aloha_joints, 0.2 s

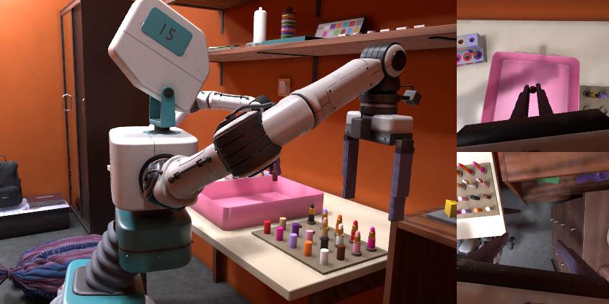R joints 155 64 -129 82 -68 115 -167, 389 -470 246, 0 0 -100, 0 -100 0, 128. L joints 131 42 -118 102 99 -82 78, 521 248 140, 32 14 -94, 42 -91 1, 18. Torso joints 214. Base. Camera -87 -1075 463, 30 94 -17, 95 -30 2
[2.287, 0.733, -2.051, 1.772, 1.735, -1.428, 1.364, 0.14, 2.714, 1.115, -2.256, 1.423, -1.182, 2.011, -2.911, 1.00, 0.214, 0.000, 0.000, 0.000]

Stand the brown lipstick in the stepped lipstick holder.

[2.304, 0.860, -2.087, 1.774, 1.694, -1.438, 1.249, 0.00, 2.714, 1.117, -2.256, 1.426, -1.184, 2.009, -2.910, 1.00, 0.215, 0.000, 0.000, 0.000]
